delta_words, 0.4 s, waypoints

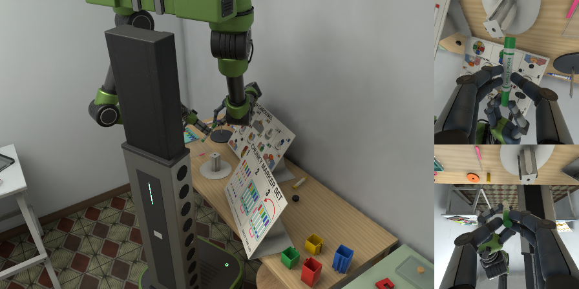R -28 933 1589, -61 64 -46, 63 4 -77, 10, tips 0 -15 145, 12 11 146, -12 12 146. L -77 971 1558, 72 69 -4, -25 32 92, 10, tips 0 14 145, 12 -13 146, -12 -12 146. Base. Camera 1169, -2 56 83, 100 3 0

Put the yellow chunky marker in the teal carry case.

R right 72 up 5 near 48 tipaway 6 cw 2 tipright 6 open 19t500492501i500511501m500511501 L left 27 down 63 away 53 tipaway 3 ccw 2 tipleft 10 close 10t500485494i500512495m500512495 B500500500
